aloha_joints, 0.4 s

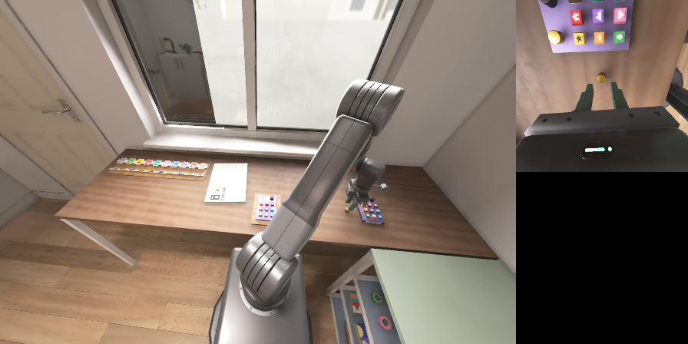R joints 39 53 84 0 44 51, 428 -381 56, 0 0 -100, -100 0 0, 32. Torso joints 434. Base. Camera -87 5 739, 71 7 -70, 10 -100 0
[0.681, 0.918, 1.459, 0.006, 0.764, 0.885, 0.29, 0.434, 0.000, 0.000, 0.000]

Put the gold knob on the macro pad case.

[0.692, 0.942, 1.438, 0.006, 0.762, 0.873, 0.29, 0.434, 0.000, 0.000, 0.000]
